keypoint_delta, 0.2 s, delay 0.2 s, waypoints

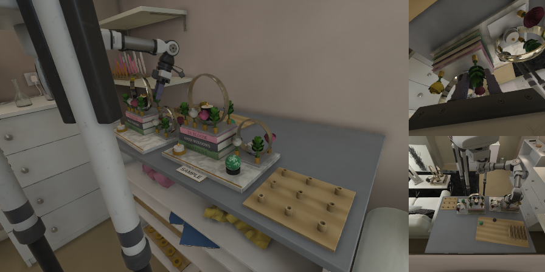R -237 185 942, -38 90 -20, 46 0 -89, 35. Base. Camera 351, -3 39 92, 100 7 0

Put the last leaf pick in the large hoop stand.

R500501500495501511506501490 B500500500
